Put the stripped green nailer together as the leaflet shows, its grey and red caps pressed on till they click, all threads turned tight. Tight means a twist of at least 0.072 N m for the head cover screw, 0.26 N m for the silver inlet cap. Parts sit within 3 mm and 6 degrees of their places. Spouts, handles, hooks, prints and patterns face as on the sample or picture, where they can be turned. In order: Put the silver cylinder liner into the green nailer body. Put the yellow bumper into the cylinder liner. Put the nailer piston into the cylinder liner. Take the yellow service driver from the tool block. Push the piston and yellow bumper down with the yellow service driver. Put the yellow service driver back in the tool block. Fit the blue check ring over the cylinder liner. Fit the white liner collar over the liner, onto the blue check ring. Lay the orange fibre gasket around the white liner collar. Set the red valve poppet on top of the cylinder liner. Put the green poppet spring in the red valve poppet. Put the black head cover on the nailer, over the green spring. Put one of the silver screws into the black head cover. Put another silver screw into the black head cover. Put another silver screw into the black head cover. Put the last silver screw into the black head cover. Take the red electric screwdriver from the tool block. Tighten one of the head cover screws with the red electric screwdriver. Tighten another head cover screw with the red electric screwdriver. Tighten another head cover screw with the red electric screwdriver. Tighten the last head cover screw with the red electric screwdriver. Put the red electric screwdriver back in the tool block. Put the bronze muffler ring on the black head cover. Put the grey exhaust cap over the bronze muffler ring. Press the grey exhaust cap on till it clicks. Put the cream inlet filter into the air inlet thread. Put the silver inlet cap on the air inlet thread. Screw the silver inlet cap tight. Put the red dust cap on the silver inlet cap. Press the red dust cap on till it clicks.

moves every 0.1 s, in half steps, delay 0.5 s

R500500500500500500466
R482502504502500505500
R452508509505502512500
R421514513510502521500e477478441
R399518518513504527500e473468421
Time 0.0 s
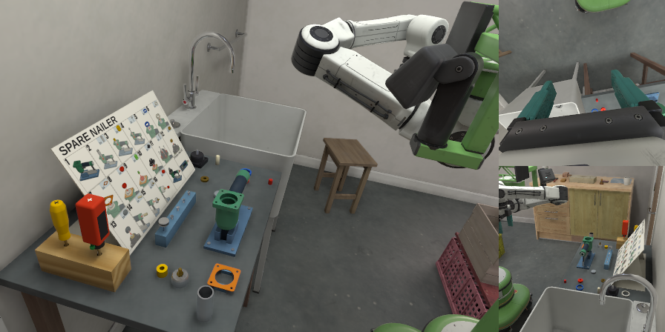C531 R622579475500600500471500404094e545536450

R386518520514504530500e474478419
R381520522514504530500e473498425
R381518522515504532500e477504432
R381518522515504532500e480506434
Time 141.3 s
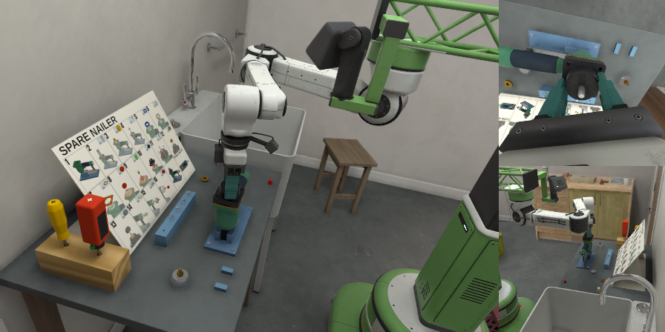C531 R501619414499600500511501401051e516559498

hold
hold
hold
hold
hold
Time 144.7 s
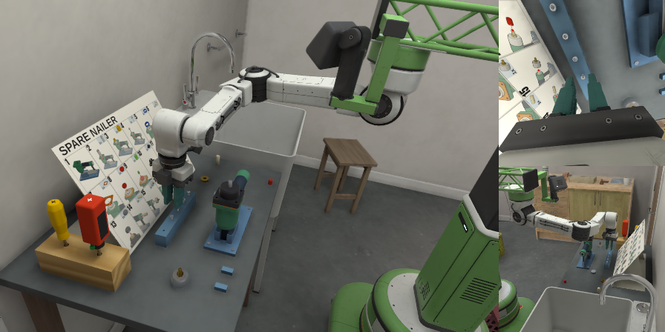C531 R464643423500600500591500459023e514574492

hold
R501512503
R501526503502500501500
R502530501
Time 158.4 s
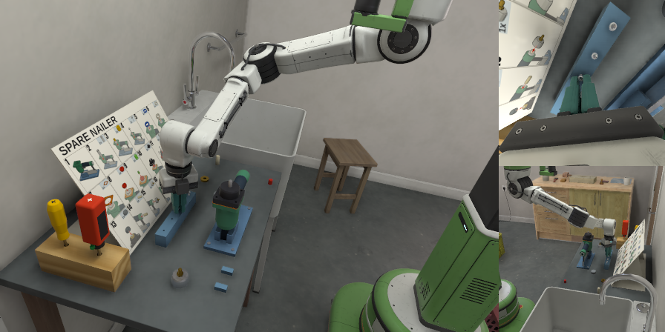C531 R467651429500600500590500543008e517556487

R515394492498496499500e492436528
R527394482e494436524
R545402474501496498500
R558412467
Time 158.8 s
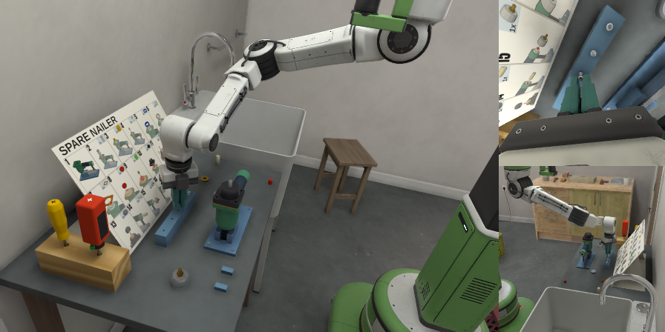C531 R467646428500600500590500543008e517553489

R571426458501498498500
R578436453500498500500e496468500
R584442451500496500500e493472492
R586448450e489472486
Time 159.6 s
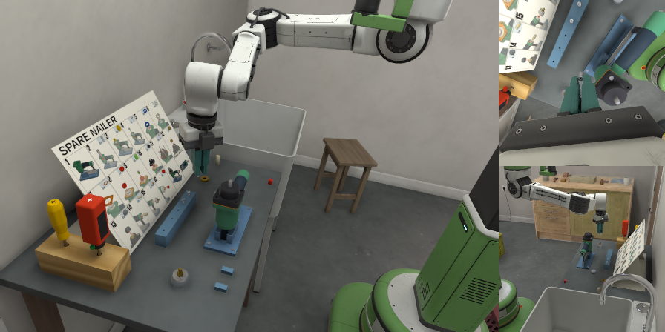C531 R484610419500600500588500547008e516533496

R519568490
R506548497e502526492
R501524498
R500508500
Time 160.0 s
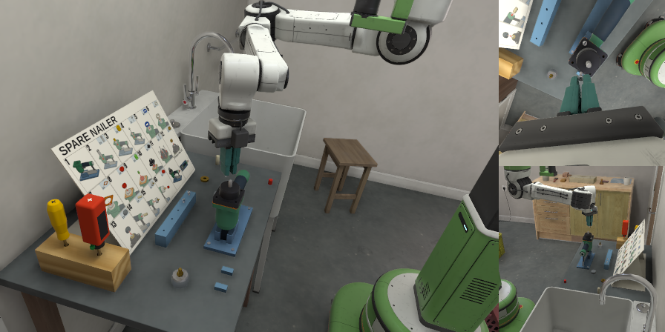C531 R502602408500600500587500549008e513530492

hold
hold
hold
R500500500
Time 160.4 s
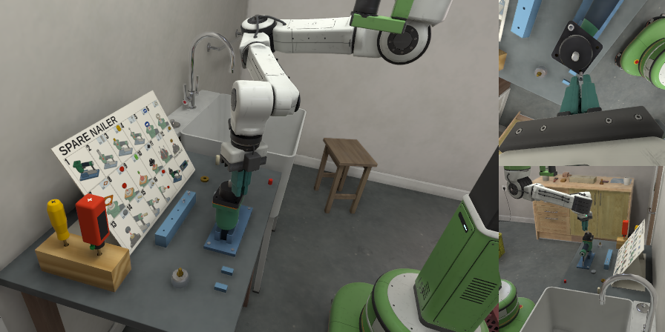C531 R507614405500600501586500551008e513538488

R499502497
R499506497
R501508498
R500510500
R500512500
R503512499
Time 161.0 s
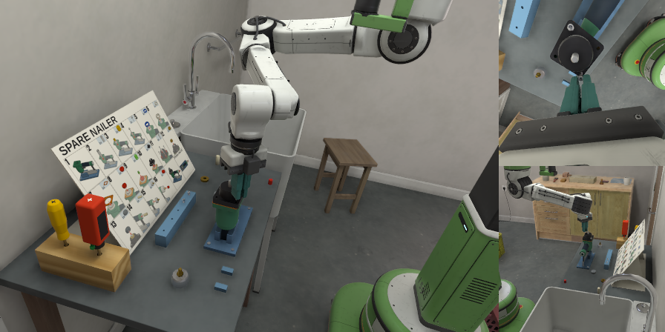C531 R507616405500600500586500551008e513538488

R503510499
R500510500
R500512500
R500510500
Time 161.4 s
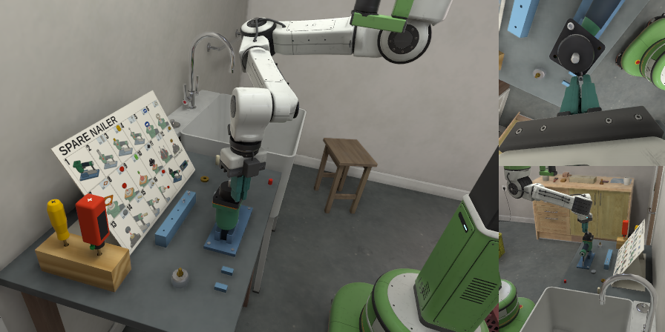C531 R507617404500600500586500551008e513540488

R500506500
hold
hold
R500500500498500499510
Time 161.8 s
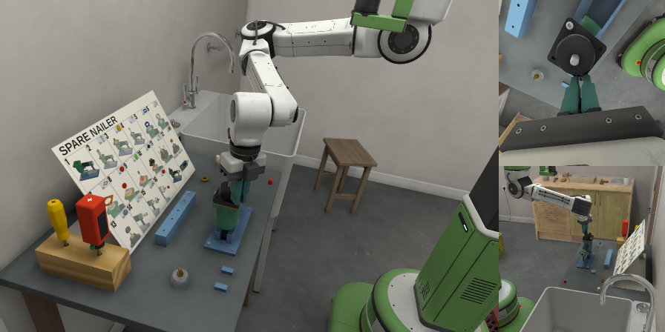C531 R507620404500600500586500551008e513541487

R500500500498500499508
hold
hold
hold
hold
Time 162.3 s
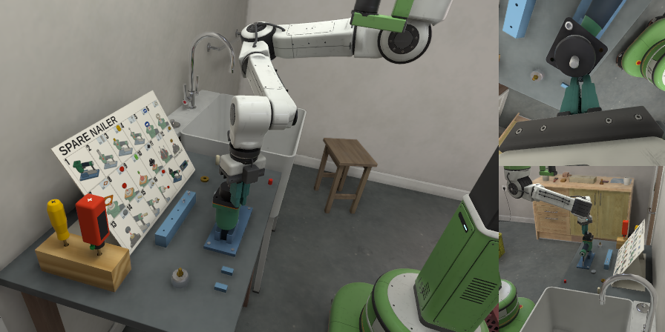C531 R507621404500600501586500551008e513542487

hold
hold
R500490500
R500478500500500500507
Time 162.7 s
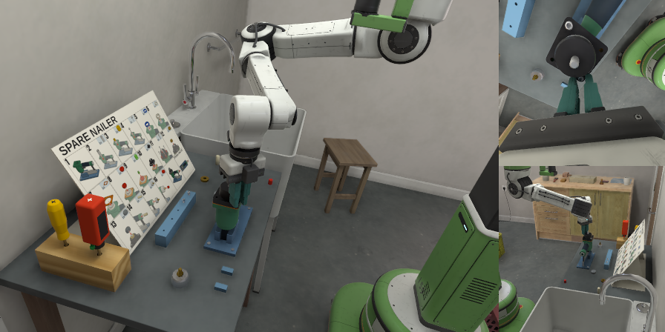C531 R507621404500600500586500551018e513542488

R500452500
R498430504
R486418513e498442517
R476422526500504500500
R466450534500518500500
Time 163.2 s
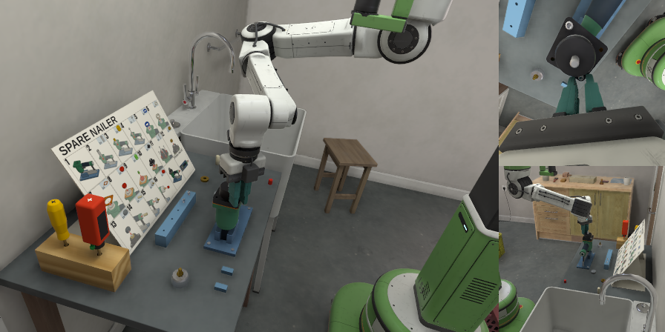C531 R507620404500600500586500551016e513542488

R461488541500530500500
R451520547500536500500
R445540555501536498500
R440552559500536500500e518522530
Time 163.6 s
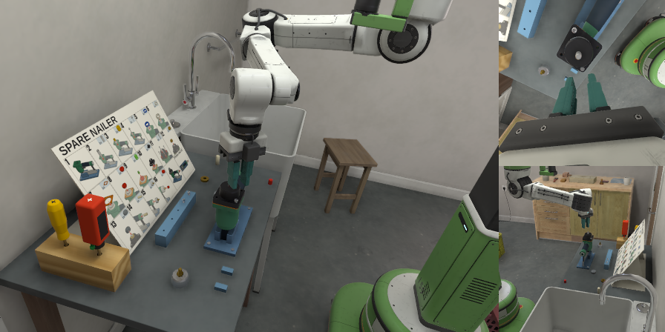C531 R505606406500600500586500550023e513534490

R439556561502536501500e519526528
R438556563502536501500e519532524
R439558561500536500500e518534518
R443560558500536500500e514532512
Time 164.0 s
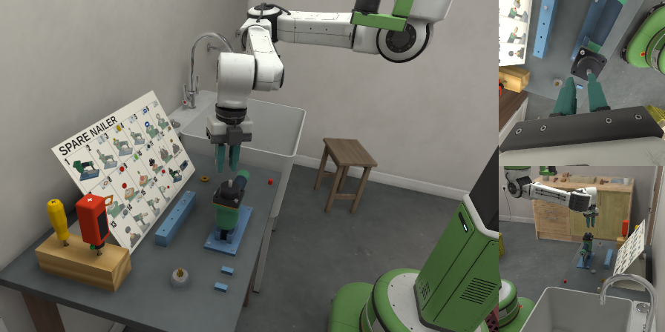C531 R496604415500600500595500531023e516531497

R446558553499536502500
R453560548501534503500
R458566542502530501500
R468574531500518500500
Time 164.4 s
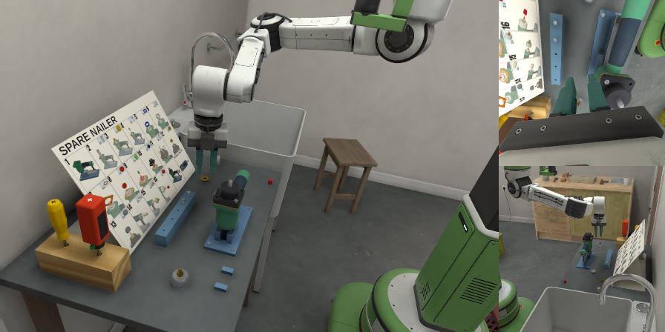C531 R483616428501600500600499505023e520537502

R478578520e504540484
R490564511
R495542504
R500520500
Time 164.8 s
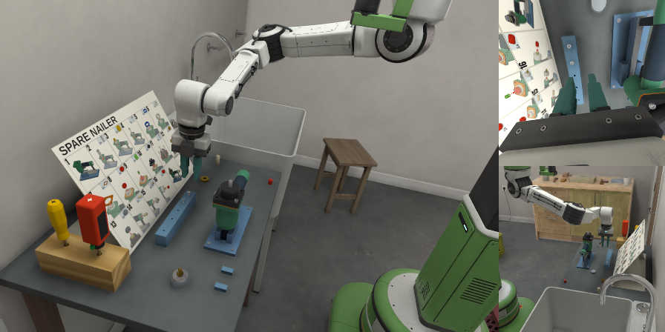C531 R473629439500600500598500480023e523545504

hold
hold
hold
hold
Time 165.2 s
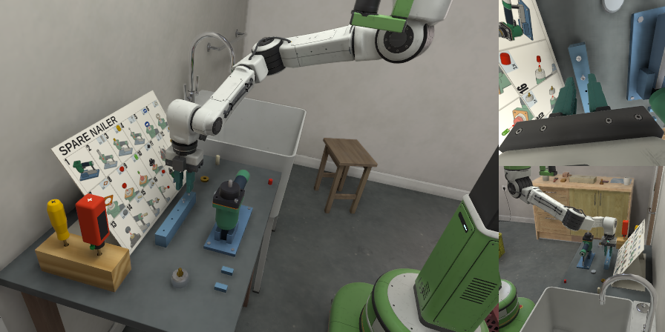C531 R469644443501600500597499475023e523553501

R502512501
R503524499502498501500
R503530499
R500526500
R500516500
hold
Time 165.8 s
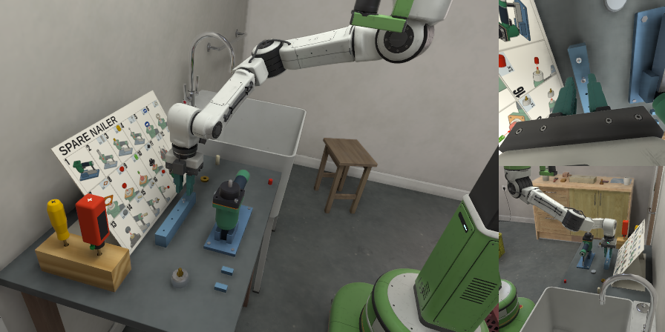C531 R469645443501600500597499475023e524555500

hold
R500498500499500502477
hold
R502500501500500500500
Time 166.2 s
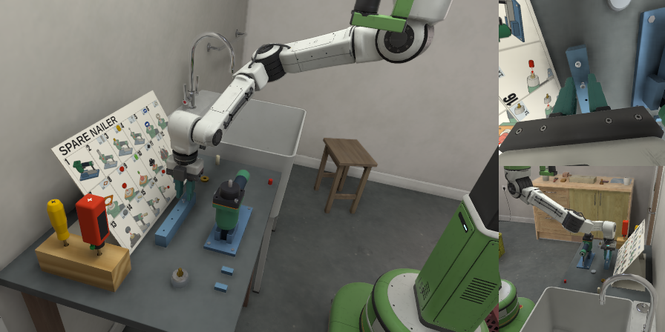C531 R469651443500600500597500476023e524558499

hold
hold
hold
hold
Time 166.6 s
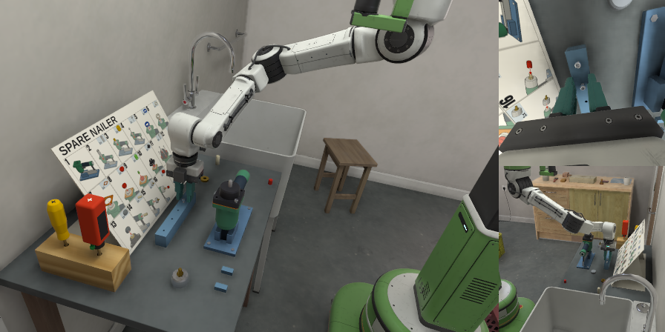C531 R469651442500600500597500476023e524558499

hold
hold
hold
R500492500
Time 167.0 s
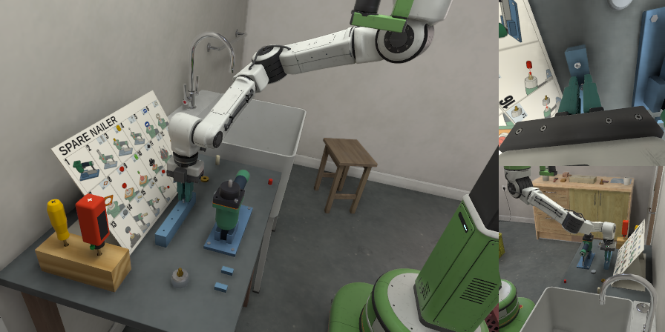C531 R469652443500600500597500476009e524558499

R500484500
R500474500
R504464500500502500500e496476512
R519444503500508500500e503466529
R541428508500514500500e515462546
R566428512501518498500
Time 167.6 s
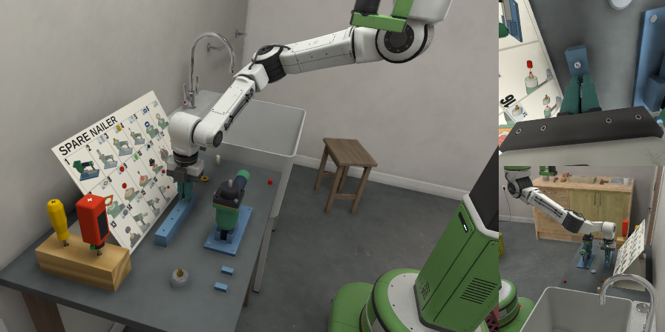C531 R469651443500600500597500476008e524558499

R584436512499520497500
R592444505499520497500
R593446494500520500500e533486544
R587446475501520498500e517486524
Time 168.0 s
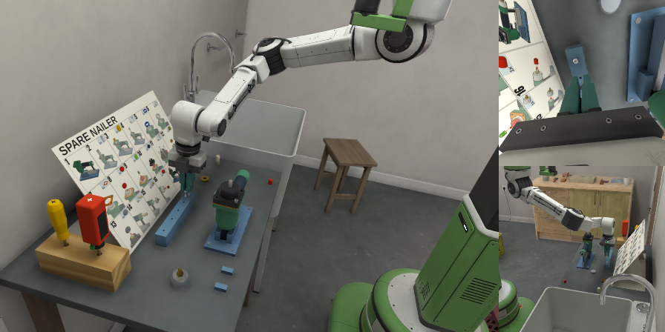C531 R471641443499600500596501472008e524553502

R579446455499520497500e501494503
R565448435499520497500e481500479
R555452420500520500500e465504459
R546462416500520500500e458508447
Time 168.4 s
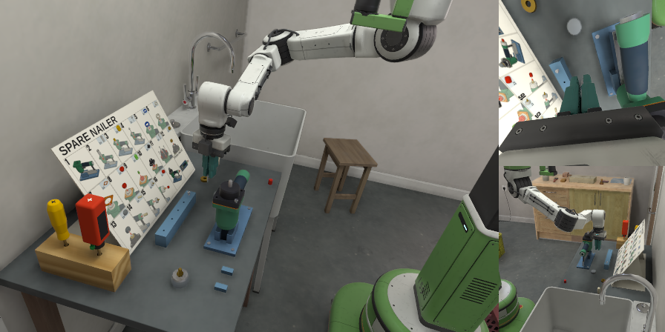C531 R486629445500600500592500460008e532548514

R540476422501518498500
R524498449499512497500
R512518477498506499500
R503518495
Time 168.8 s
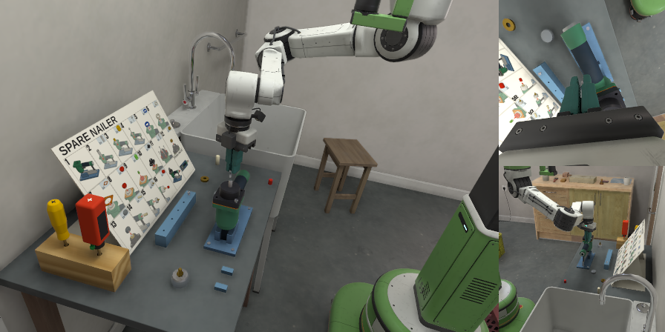C531 R503618436500600500585500447008e532547516

hold
hold
hold
hold
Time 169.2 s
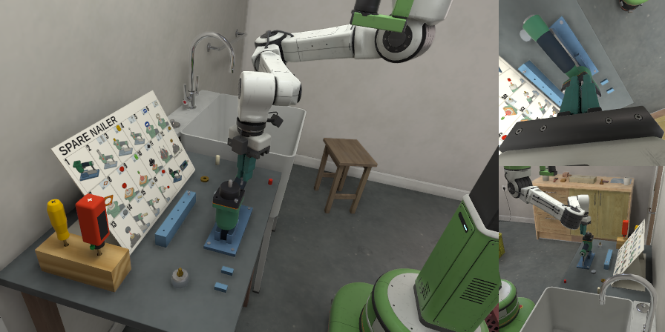C531 R511614421501600500578499437008e525549506

R501502498
R501506498502500501500
R501508498
R500510500
R500510500
R500510500
R500510500
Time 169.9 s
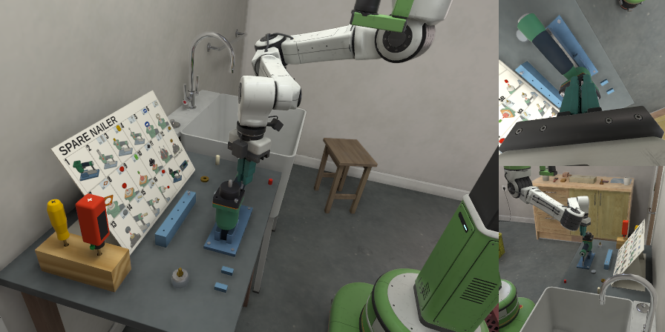C531 R511616420501600500577499437008e525551505

R500512500
R500512500
R500512500
R502508501
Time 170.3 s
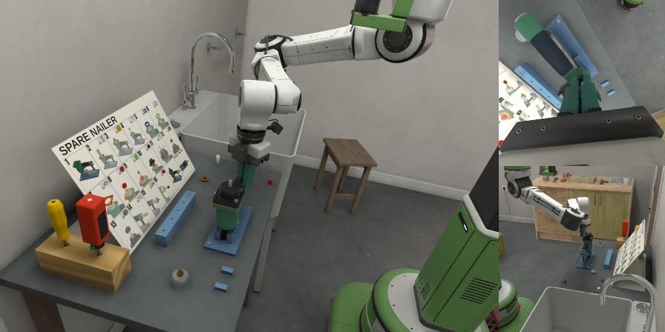C531 R511618420500600501577500437008e525552504

hold
hold
R503502499500500500510
R503502499500500500508
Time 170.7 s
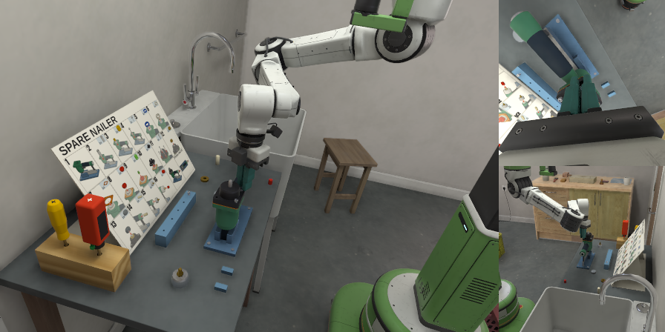C531 R511620420500600501577500437008e526554504

hold
hold
hold
hold
hold
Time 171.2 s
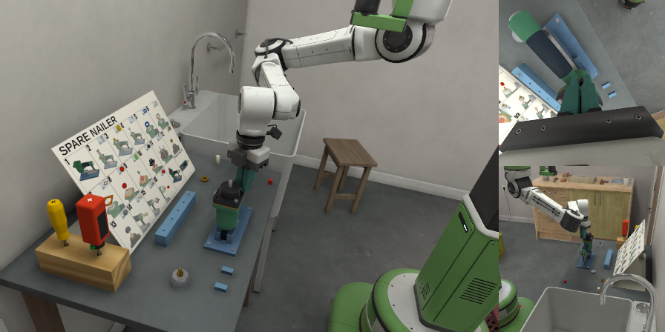C531 R511621420500600500577500437008e526554504

hold
R500490500
R498480504500498500507
R493478519500490500500
R488484537500480500500
R484492548500470500500
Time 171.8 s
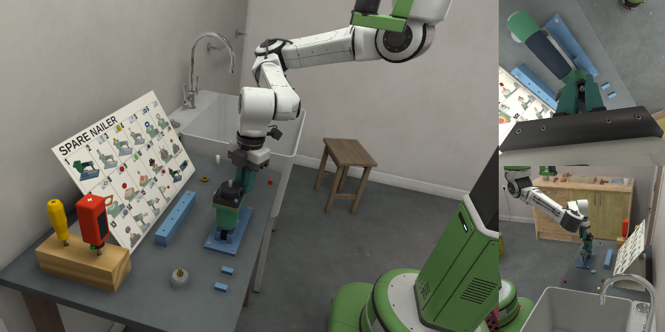C531 R511622420500600500577500437016e526554504

R482502552500464500500e519466541
R479510559500464500500
R476514564500464500500
R471516564500464500500
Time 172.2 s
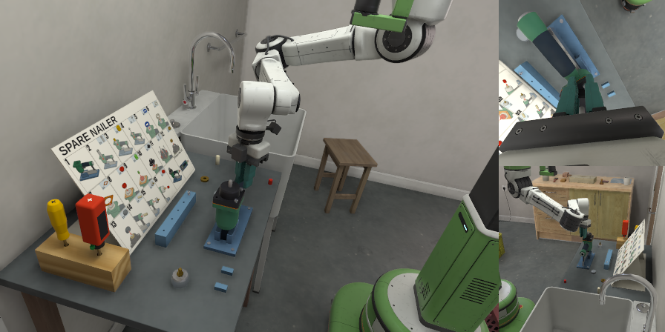C531 R510618423500600500580500440016e526552506

R465516559500462500500
R460518551500462500500
R453516543500462500500
R444516534500464500500
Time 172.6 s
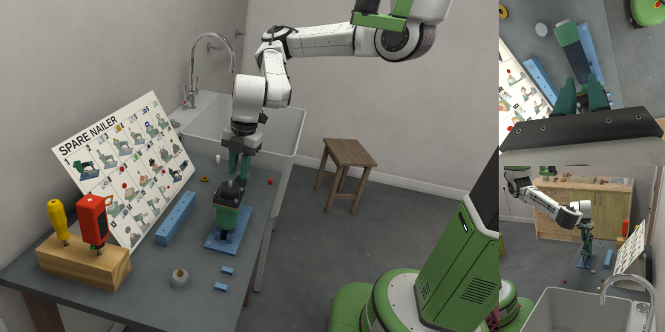C531 R506619434500600500593500462023e530546514

R440516525500464500500
R434518515500462500500e475486478
R430518509500462500500e468486470
R434522506502464501500
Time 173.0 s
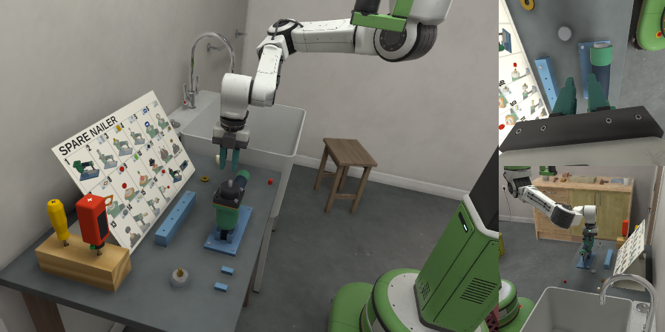C531 R499622445500600500599500485023e535542520

R441526506502464501500
R449534503500462500500
R456542502500462500500
R468552501499466502500
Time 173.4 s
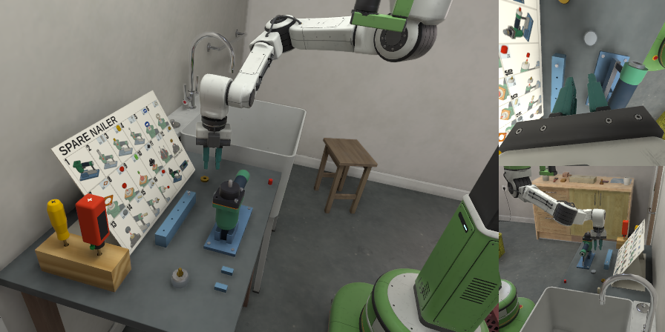C531 R485627451501600500599499516023e532539518

R479554501499470502500
R491548500500478500500
R498534499e496514487
R500518500
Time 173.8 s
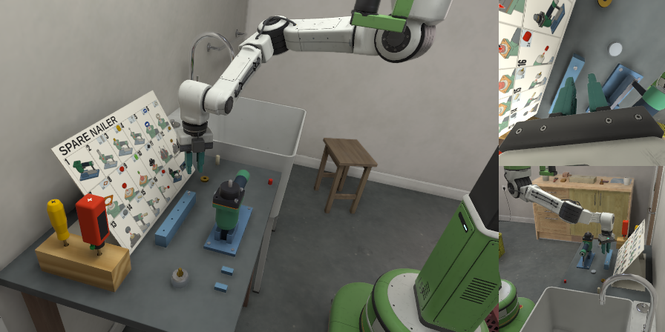C531 R473633452501600500591499541023e526540511

hold
hold
hold
R502512501499498502500
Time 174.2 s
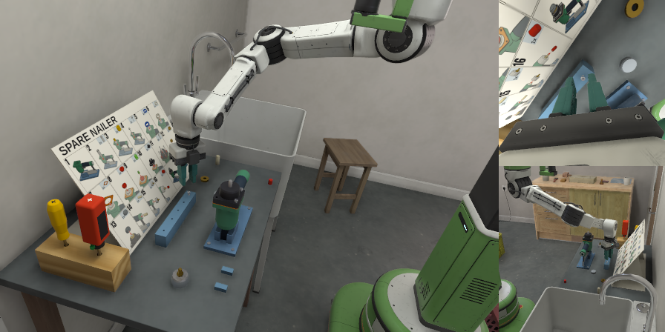C531 R469644452501600500582499558023e524546506

R503526499
R503532499
R501526498
R500514500
hold
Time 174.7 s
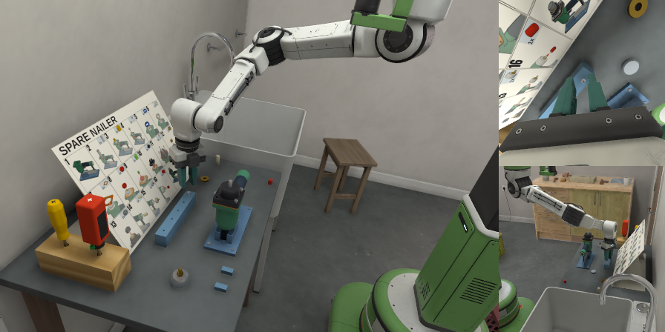C531 R469645452501600500582499558023e523546505

hold
R502500501499500502477
hold
hold
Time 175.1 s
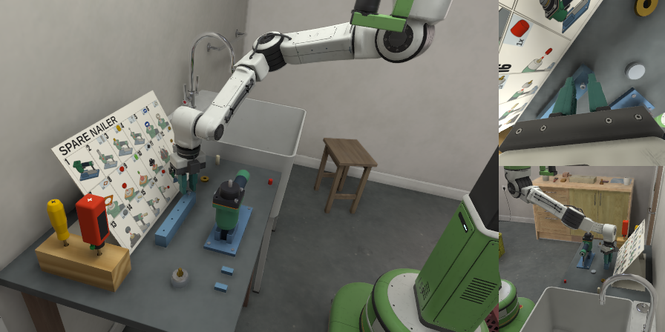C531 R469651452500600500581500559023e524550504

hold
hold
R500498500
hold
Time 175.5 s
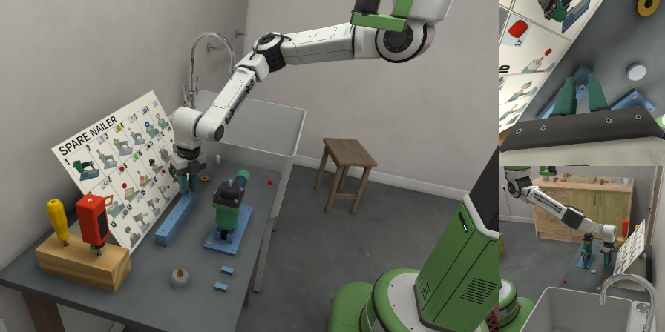C531 R470652452499600500581501558023e524551504

hold
hold
hold
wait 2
R500480500
